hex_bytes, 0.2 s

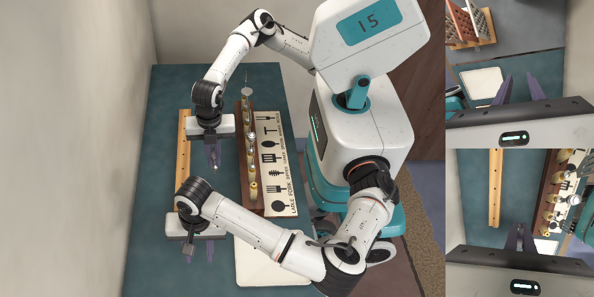R -24 922 759, 6 100 1, 100 -6 3, 11. L -57 928 464, 0 100 0, -100 0 -3, 40. Base. Camera 1106, 0 75 66, 100 0 0

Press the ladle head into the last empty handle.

6E4A477BB800800800FFD800800800800800800B0A800800800
